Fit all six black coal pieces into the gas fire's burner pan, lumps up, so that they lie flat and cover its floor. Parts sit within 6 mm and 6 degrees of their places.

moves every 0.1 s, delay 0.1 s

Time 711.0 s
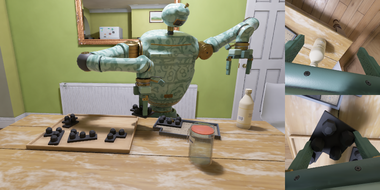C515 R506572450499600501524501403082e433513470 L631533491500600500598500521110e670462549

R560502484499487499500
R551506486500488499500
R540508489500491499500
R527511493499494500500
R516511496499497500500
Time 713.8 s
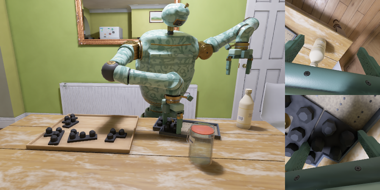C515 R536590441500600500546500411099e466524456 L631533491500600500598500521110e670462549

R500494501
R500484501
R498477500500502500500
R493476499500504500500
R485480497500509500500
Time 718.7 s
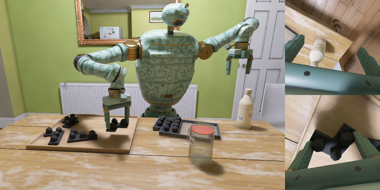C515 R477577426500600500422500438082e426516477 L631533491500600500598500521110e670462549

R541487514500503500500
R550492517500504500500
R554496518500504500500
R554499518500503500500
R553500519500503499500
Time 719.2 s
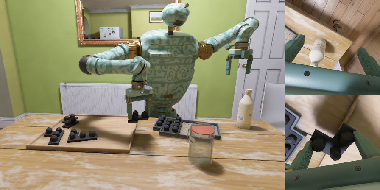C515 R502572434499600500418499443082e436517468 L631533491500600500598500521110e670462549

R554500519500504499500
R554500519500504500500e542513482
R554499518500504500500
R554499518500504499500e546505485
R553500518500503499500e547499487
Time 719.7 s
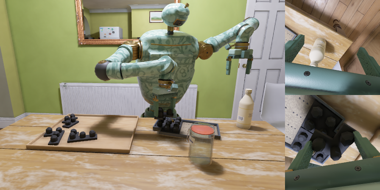C515 R531572444499600500414500449082e457523458 L631533491500600500598500521110e670462549

R553501519500503499500e548497489
R552502518500504499500e549497493
R545506515500503500500
R535508512499502499500e534502500
R523510508499502499500e521501500
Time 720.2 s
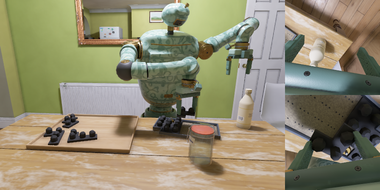C515 R557574453499600501411499454082e483522453 L631533491500600500598500521110e670462549

R513510504e512501501
R506507502
R502504502
hold
hold
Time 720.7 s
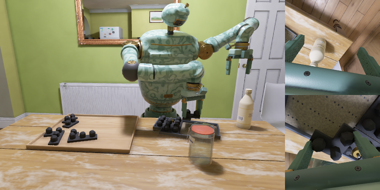C515 R563578455500600500411500455082e490523454 L631533491500600500598500521110e670462549

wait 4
R499499500
hold
hold
hold
R500505501
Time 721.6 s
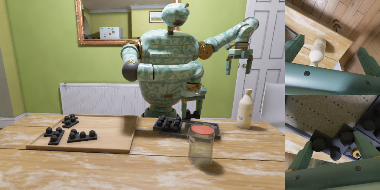C515 R562578454500600500411500455082e489523454 L631533491500600500598500521110e670462549

R500511502501499500500
R500516502
R500517502
R500514501
R500511500
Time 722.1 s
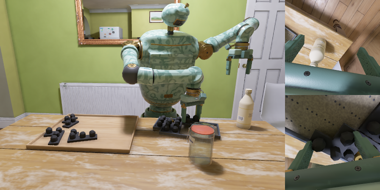C515 R562585455500600501411500454082e490527455 L631533491500600500598500521110e670462549

R500509501
R499506501
R499503501e500497498
R499502501e500494498
Re500496499
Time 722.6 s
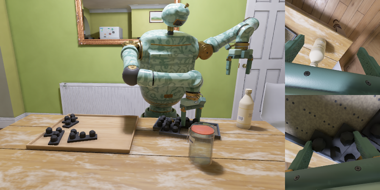C515 R562589455500600501411500454082e490529455 L631533491500600500598500521110e670462549

hold
hold
R500500500
R500500500500500500518
hold
hold
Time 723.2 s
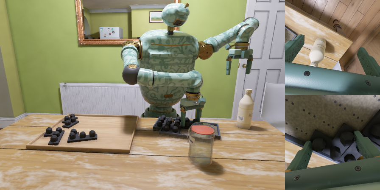C515 R562589455500600501411500455100e489527455 L631533491500600500598500521110e670462549

hold
R500498501
R500490501
R499480500
R494476499500501500500
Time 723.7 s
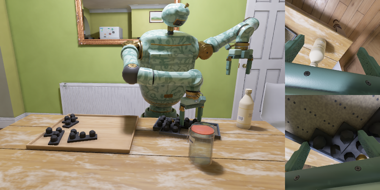C515 R562587455500600501411500454100e490527455 L631533491500600500598500521110e670462549

R488477498500502500500
R477482495500505500500
R466488493500508500500
R452493490500511500500
R442496487500513500500
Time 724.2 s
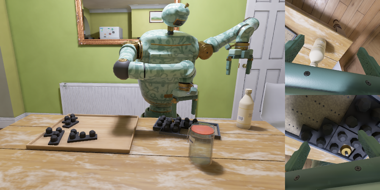C515 R550577453500600500407501463100e480521453 L631533491500600500598500521110e670462549

R437498486500514501500
R436500487500514501500
R436500487500514500500
R436500486501514500500
R437500486501514501500
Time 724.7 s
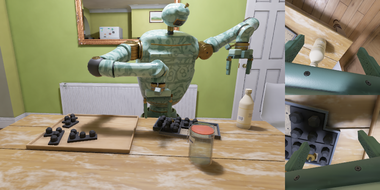C515 R517577445501600500401501488100e448519461 L631533491500600500598500521110e670462550

R437500487500514501500
R437499486499514501500
R437499486500514500500
R437500486500514500500
R437500486500514501500
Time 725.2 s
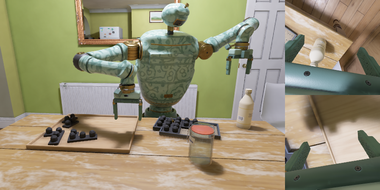C515 R486577438501600501401501511100e425514478 L631533491500600500598500521110e670462550

R437501487500514501500
R437502487500514500500
R437505486499514500500
R439508486499514501500
R447509488500512501500
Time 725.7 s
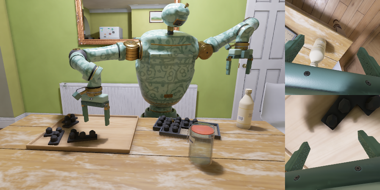C515 R449579429501600500408501539100e415509491 L631533491500600500598500521110e670462550

R458510491500509500500
R473507494499506500500
R484503497499504501500
R493500499
R498500500
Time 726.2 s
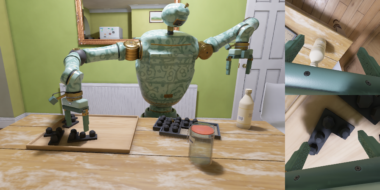C515 R432583426500600500414500551100e414509494 L631533491500600500598500521110e670462549

R500500500500500500500
hold
R501500500
R502504499
R502509499500499500500
R502512499
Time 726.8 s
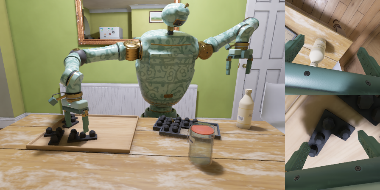C515 R432584425500600500414500551100e414510494 L631533491500600500598500521110e670462549

R501513500
R500511500
R500508501
R500505501
R500502500500499500460
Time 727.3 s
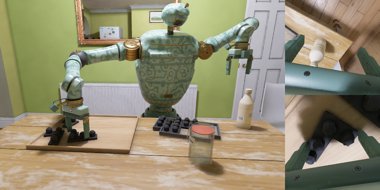C515 R433590425500600500414500551100e415512492 L631533491500600500598500521110e670462549

R500500500500500500460
R501500500500500500460
R500500501500500500490
R500498501500500500490
R500489501500500500490
R501477500
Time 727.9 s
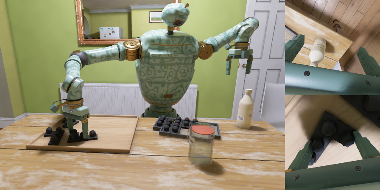C515 R433590425500600500414500550082e415512492 L631533491500600500598500521110e670462549

R505470501500501500500
R511468501
R522473502501503500500
R533479503501504500500
R546486504500506500500
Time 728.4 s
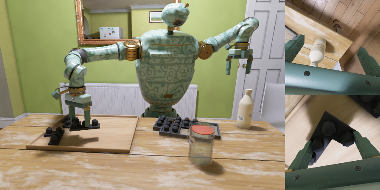C515 R436577425500600500414500552082e414508493 L631533491500600500598500521110e670462549

R555492505500507500500
R559496505500508500500e514505478
R559499505500508499500
R559500505500508499500
R560500505500508500500
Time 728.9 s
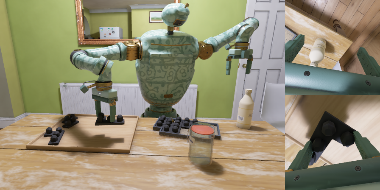C515 R466572428500600500422500563082e420511484 L631533491500600500598500521110e670462549

R560499505500508500500
R560499505500508499500
R559499505500508499500
R559500505500508500500
R559500505500508500500
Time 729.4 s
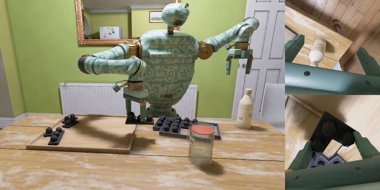C515 R498572431500600501433500574082e436517468 L631533491500600500598500521110e670462549

R559499505500508500500
R559499505500508499500
R560500505499508499500
R560501505499507500500
R558502505500507500500e552498489
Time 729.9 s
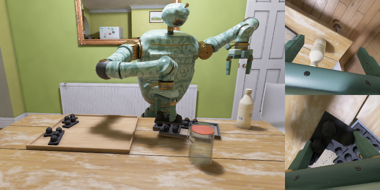C515 R527572433500600501444499583082e462522456 L631533491500600500598500521110e670462549

R549505505500507499500e544497493
R538508503499505499500
R525510502499503499500
R515510501500502499500e514500500
R507508500e506498499
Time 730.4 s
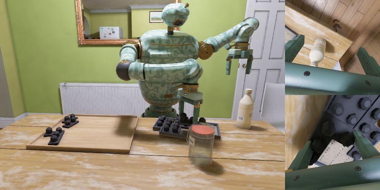C515 R554576435500600500454499589082e484522453 L631533491500600500598500521110e670462549

R502504500
hold
hold
R499499501
hold
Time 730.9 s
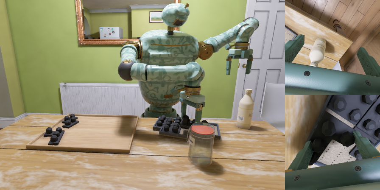C515 R556578435500600501455500589082e485522453 L631533491500600500598500521110e670463550

R499500501
R500505501
R500511501499499501500
R500515501
R500516500
R500514500
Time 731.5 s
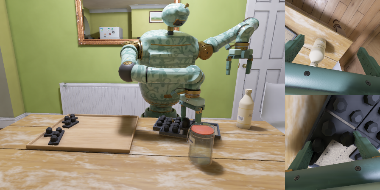C515 R556583436499600500454500589082e486524454 L631533491500600500598500521110e670463549

R500512500
R500508501
R500506501
R500504501
hold
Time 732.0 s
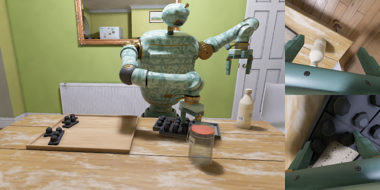C515 R556589436500600500454500589082e486528455 L631533491500600500598500521110e670463550

R499500500
R499500500
hold
hold
R500500501500500500518
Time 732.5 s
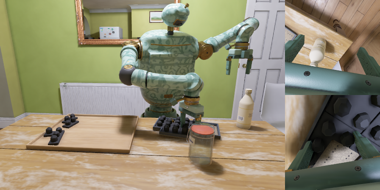C515 R556589436500600500454500589082e486528455 L631533491500600500598500521110e670463549

hold
hold
R500499500
R500494500
R500484500
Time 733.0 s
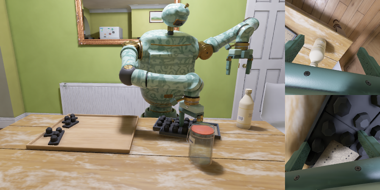C515 R556589436500600500454500589100e486528455 L631533491500600500598500521110e670463549

R497477501
R492476503
R484480504
R473485507
R461491509
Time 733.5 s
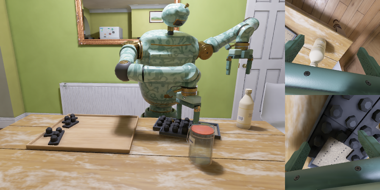C515 R551579437500600500454500589100e481523453 L631533491500600500598500521110e670463550

R450495513
R443498515
R440499515
R440500515
R440501515
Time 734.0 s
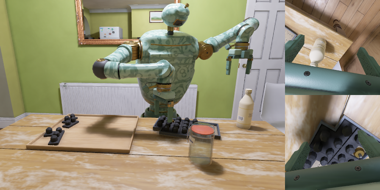C515 R523577443500600499454501589100e455521458 L631533491500600500598500521110e670463550

R441500514501501500500
R441500515
R440500515
R440500515
R441500515
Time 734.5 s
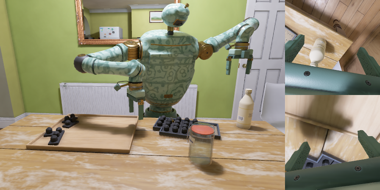C515 R491577451501600500455501589100e426516477 L631533491500600500598500521110e670463550

R441500514
R441500514
R441500515
R442499515
R442499514
